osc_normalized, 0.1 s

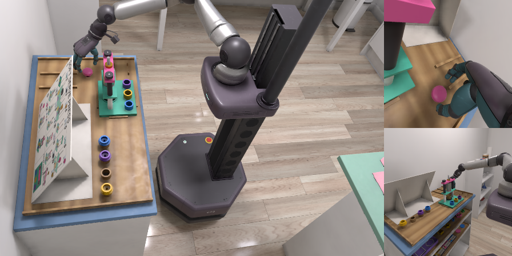R 606 -201 70, 0 0 -100, 87 50 0, 59, tips 15 10 124, 23 84 125, 6 84 126, -10 41 66, -21 39 59. Base. Camera 546 880 1116, -25 -55 -79, -97 19 17

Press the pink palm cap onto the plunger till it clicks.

[0.000, -0.001, -0.045, 0.000, 0.000, 0.000, -0.23, 0.000, 0.000, 0.000, 0.000, 0.000, 0.000, 0.000, 0.000, 0.000, 0.000, 0.000, 0.000, 0.000, 0.000, 0.000, 0.000, 0.000, 0.000]
